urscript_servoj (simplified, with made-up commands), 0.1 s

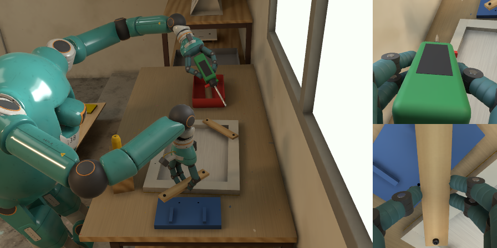R joints 80 51 -50 88 -102 99 96, 538 -193 98, -1 1 -100, -70 72 2, 27, tips 0 -22 145, 12 23 146, -12 22 146. L joints 79 78 -45 96 -69 50 -140, 605 189 295, 47 -67 -57, -88 -30 -38, 35, tips 0 27 144, 12 -26 146, -12 -26 146. Torso joints 448. Base. Camera 623 -1105 870, -7 85 -52, 100 5 -5
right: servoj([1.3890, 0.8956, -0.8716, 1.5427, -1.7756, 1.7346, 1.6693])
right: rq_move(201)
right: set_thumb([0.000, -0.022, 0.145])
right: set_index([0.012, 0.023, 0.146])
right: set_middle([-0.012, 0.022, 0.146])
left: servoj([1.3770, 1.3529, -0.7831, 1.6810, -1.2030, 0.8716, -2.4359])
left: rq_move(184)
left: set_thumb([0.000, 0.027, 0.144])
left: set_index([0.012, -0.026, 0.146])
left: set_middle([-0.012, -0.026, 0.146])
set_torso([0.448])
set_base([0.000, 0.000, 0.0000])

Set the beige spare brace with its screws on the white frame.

right: servoj([1.4152, 0.8618, -0.8984, 1.5438, -1.7704, 1.7355, 1.4755])
right: rq_move(232)
right: set_thumb([0.000, -0.006, 0.139])
right: set_index([0.012, 0.010, 0.142])
right: set_middle([-0.012, 0.008, 0.142])
left: servoj([1.3770, 1.3540, -0.7825, 1.6815, -1.2019, 0.8721, -2.4359])
left: rq_move(214)
left: set_thumb([0.000, -0.007, 0.130])
left: set_index([0.012, 0.002, 0.135])
left: set_middle([-0.012, 0.002, 0.135])
set_base([0.000, 0.000, 0.0001])
